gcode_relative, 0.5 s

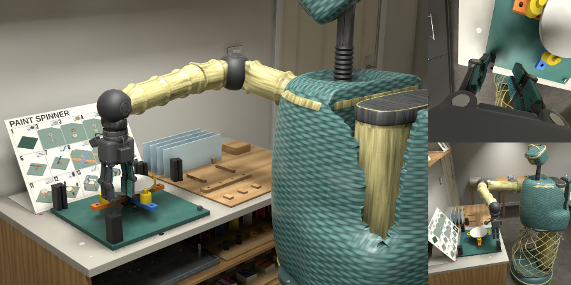R 462 384 144, 1 1 -100, 8 -100 -1, 48. Base. Camera -880 1062 731, 77 -57 -29, -60 -80 -1

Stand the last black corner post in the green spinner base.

G91 G1 X81.9 Y-106.3 Z5.2 A-0.2 B0.4 C-3.8 S47.7
